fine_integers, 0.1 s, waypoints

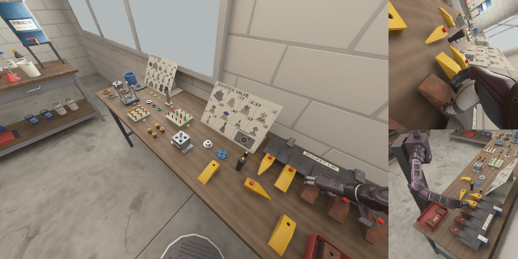R 456 -429 84, 30 -17 -94, 48 87 0, 47, tips 13 11 105, 20 71 106, 5 71 105, -8 34 54, -18 33 49. Base. Camera 127 16 650, 68 17 -71, 25 -97 0
45597,-42920,8446,7000,27090,-1219,4737,1269,1133,10509,1972,7134,10555,529,7126,10497,-795,3403,5441,-1804,3296,4922,0,0,0

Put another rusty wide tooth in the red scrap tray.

45580,-42983,6336,7006,27104,-1253,4542,1260,1133,10460,1971,6737,10554,528,6681,10559,-795,3320,5478,-1796,3293,4920,2,3,3
